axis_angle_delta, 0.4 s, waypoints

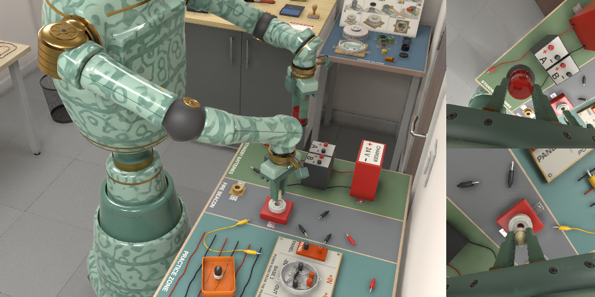R 489 7 75, -1 1 -100, -26 -97 0, 19. L 438 245 189, 0 1 -100, 72 -69 0, 40. Base. Camera 881 -988 1046, -39 69 -61, 87 49 0

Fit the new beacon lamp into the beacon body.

right position: 0.3 -0.1 -0.4; rotation: -0.32 -0.68 0.66 0.8; gripper: 0.0
left position: 0.0 -0.1 0.0; rotation: 0.66 -0.40 0.63 0.4; gripper: 3.6
base: 0.0 0.0 0.0
